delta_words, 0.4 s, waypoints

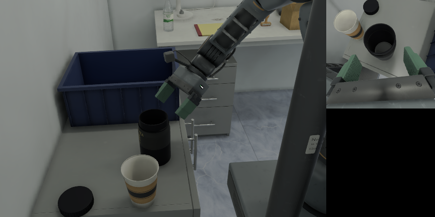R 6 454 720, -65 65 -40, -53 0 85, 94. Camera 1421, -2 54 84, 100 4 0

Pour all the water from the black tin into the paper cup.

R left 12 down 12 near 8 tipaway 0
